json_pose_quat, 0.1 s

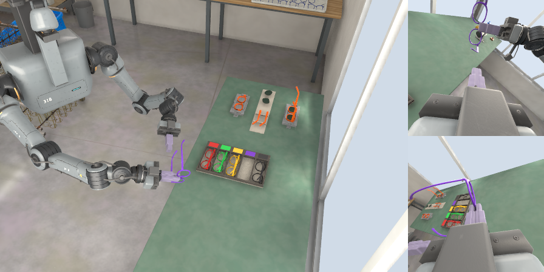R 738 142 241, 48 82 -31, 76 -57 -31, 4. L 567 231 205, 77 -56 -31, -47 -82 31, 0. Base. Camera 1433 -327 1262, -54 47 -69, 64 76 2
{"right": {"position": [0.738, 0.142, 0.241], "rotation": [0.369, -0.760, -0.281, -0.455], "gripper": 0.004}, "left": {"position": [0.567, 0.231, 0.205], "rotation": [0.272, 0.802, -0.120, 0.519], "gripper": 0.000}, "base": [0.000, 0.000, 0.000]}

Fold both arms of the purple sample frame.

{"right": {"position": [0.738, 0.143, 0.241], "gripper": 0.000}, "base": [0.000, 0.000, -0.093]}
